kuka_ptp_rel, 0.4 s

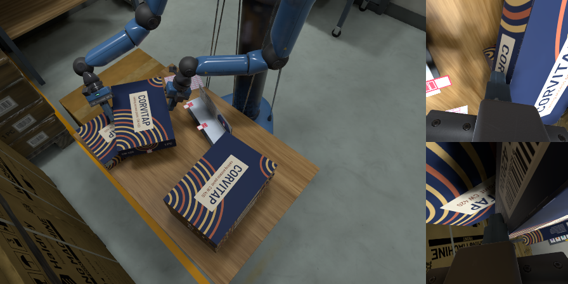R joints 24 25 52 46 -83 91, 582 -261 778, 25 67 -70, -86 49 16, 0. L joints -48 -1 95 -5 -68 100, 395 -102 777, 36 -26 -90, 70 -56 44, 0. Torso joints 695. Base. Camera 850 471 1694, -40 -31 -86, -59 80 -1

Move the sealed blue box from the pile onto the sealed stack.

R: PTP_REL {A1 -3.85, A2 -2.26, A3 9.47, A4 1.39, A5 -2.90, A6 12.28}
L: PTP_REL {A1 11.06, A2 -2.43, A3 9.28, A4 8.46, A5 -6.47, A6 -18.41}
